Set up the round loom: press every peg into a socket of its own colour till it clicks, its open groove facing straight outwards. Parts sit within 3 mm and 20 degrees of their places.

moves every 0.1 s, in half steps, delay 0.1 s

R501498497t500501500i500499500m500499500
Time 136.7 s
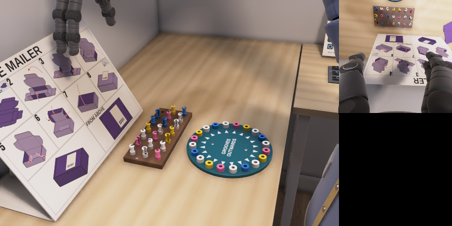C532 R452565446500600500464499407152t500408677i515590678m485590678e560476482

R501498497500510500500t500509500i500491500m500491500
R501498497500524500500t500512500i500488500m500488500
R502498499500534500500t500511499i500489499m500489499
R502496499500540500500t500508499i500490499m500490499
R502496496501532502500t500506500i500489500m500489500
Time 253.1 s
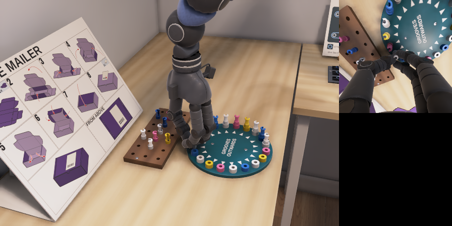C532 R505625423501600497566497425000t500491675i515510677m485503676e592511485

R502496499t500502500i500495499m500503501
R502494499
Rt500504499m500501500
hold
Rt500505498i500493498m500499500
Rt500506497i500492497m500498499
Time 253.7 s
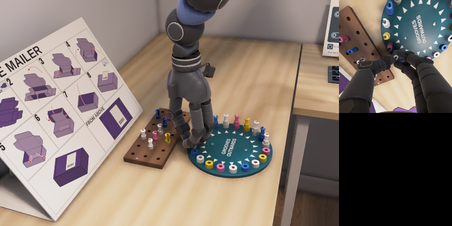C532 R505624423501600497566497425000t500490676i515511678m485506676e593511485

Rt500507497
R501496497i500491497m500498499
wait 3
Rt500503498i500496498
R502498499t500501500i500500499m500501500
Rt500499500i500502500m500502500
Rt500497500i500503500m500503500
Rt500496500i500504500m500504500
Rt500491500i500508500m500509501
Rt500488500i500508499m500512501
Rt500492501i500506500m500510502
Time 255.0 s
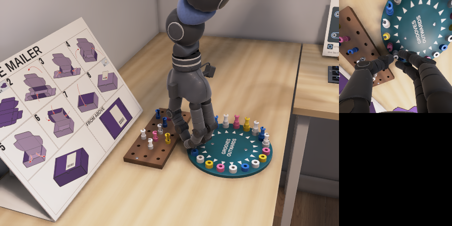C532 R505624423501600497566497425009t500483676i515517678m485512676e593511486

Rt500497500i500502500m500507501
hold
hold
hold
R501496497
R501494497
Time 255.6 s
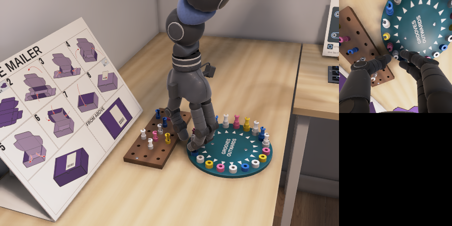C532 R505624423501600497566497425020t500478676i515521678m485521678e593511486

R501486497
R502478496e507488496
R502470499500498500500
R498466501500496500500
R491472508500486500500
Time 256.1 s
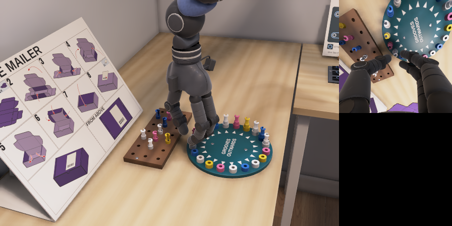C532 R505619423501600497567497426020t500478676i515521678m485521678e594508485

R482476519501470497500
R475484531502454496500
R466492542503438498500e488480467
R460498553503426498500e485478462
R457498555503422498500e481482460
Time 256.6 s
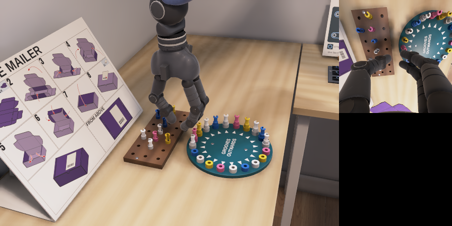C532 R499615432504600499591496459020t500478676i515521678m485521678e594503479

R461498550503428498500e481484464
R471500539504442499500e483494475
R480506528503460501500e481516501
R490518514501478502500e482532519
R494522506501490502500
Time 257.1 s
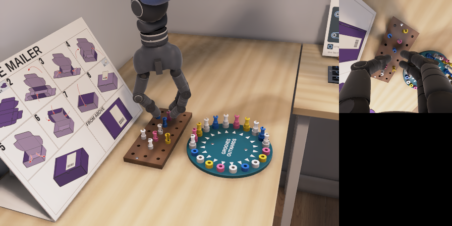C532 R490617443505600503599494510020t500478676i515521678m485521678e589501472

R500514500
hold
hold
hold
hold
R502506499t500504501i500495500m500496501
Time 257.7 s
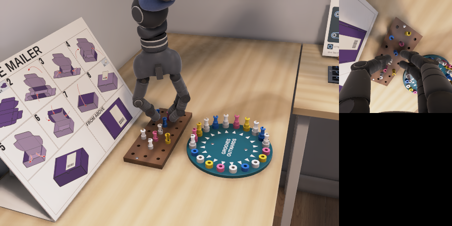C532 R490620444505600504599495513020t500478676i515521678m485521678e588504474

R502514499
R501518497t500505500i500495500m500495500
R501518497t500506500i500495500m500494500
R501512497t500506500i500495500m500494500
R502506499t500505500i500494500m500494500
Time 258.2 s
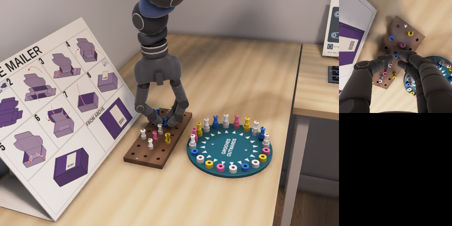C532 R490624444505600504599495513009t500483677i515515678m485516678e587506476

Rt500506500i500494500m500494500
Rt500503500i500498500m500498500
R501494497t500503498i500498498m500498498
R501488497t500505497i500495497m500497498
R501476497t500507497i500493497m500496498
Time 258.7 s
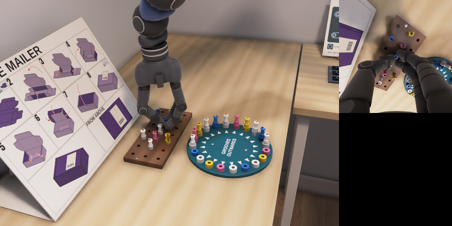C532 R490625444505600504599495513000t500489677i515511679m485509678e587506476

R502466496t500506497
R504462495500502500500i500492497m500497499
R505462489500504500500
R513466477500512500500t500505498
R524472460500522500500
